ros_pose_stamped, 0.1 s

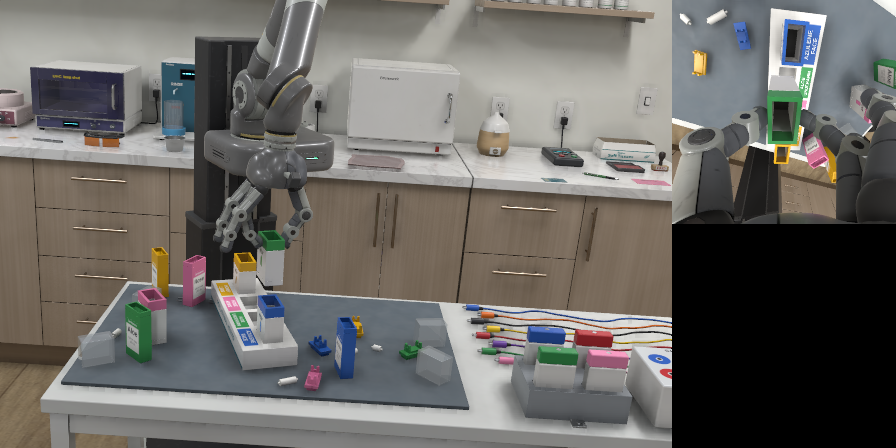R 535 -210 220, -1 -5 -100, -19 -98 5, 30, tips 0 -29 175, 30 94 176, 0 25 178, -30 94 176. Base. Camera 1775 -869 697, -80 52 -30, 53 85 6
pose: {position: {x: 0.5354, y: -0.2098, z: 0.2199}, orientation: {x: 0.995, y: -0.098, z: 0.000, w: 0.026}}
gripper: {position: 0.0304}
thumb: {thumb_x: 0.0000, thumb_y: -0.0289, thumb_z: 0.1755}
index: {index_x: 0.0303, index_y: 0.0942, index_z: 0.1759}
middle: {middle_x: 0.0000, middle_y: 0.0249, middle_z: 0.1777}
ring: {ring_x: -0.0303, ring_y: 0.0942, ring_z: 0.1759}
base: {forward: 0.0000, left: 0.0000, turn_left: 0.000}

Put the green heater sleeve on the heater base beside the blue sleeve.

pose: {position: {x: 0.5303, y: -0.2220, z: 0.1758}, orientation: {x: 0.993, y: -0.115, z: -0.002, w: 0.030}}
gripper: {position: 0.0154}
thumb: {thumb_x: 0.0000, thumb_y: -0.0174, thumb_z: 0.1716}
index: {index_x: 0.0303, index_y: 0.0943, index_z: 0.1758}
middle: {middle_x: 0.0000, middle_y: 0.0079, middle_z: 0.1718}
ring: {ring_x: -0.0303, ring_y: 0.0943, ring_z: 0.1758}
base: {forward: 0.0002, left: 0.0000, turn_left: 0.000}
